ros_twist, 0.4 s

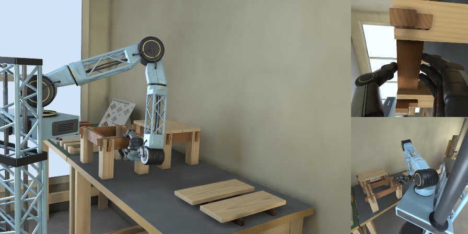R 452 -164 168, 46 89 -2, -1 -2 -100, 54, tips 0 -41 176, 30 36 178, 0 36 178, -30 36 178. Base. Camera -877 -1193 565, 86 49 -15, 50 -87 5

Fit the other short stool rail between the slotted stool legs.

twist: {linear: {x: 0.000, y: 0.000, z: -0.001}, angular: {x: 0.00, y: 0.00, z: 0.00}}
gripper: {position: 0.058}
thumb: {thumb_x: 0.000, thumb_y: -0.081, thumb_z: 0.021}
index: {index_x: 0.000, index_y: 0.045, index_z: 0.008}
middle: {middle_x: 0.000, middle_y: 0.047, middle_z: 0.010}
ring: {ring_x: 0.000, ring_y: 0.045, ring_z: 0.007}
cmd_vel: {linear: {x: 0.000, y: 0.000}, angular: {z: 0.000}}
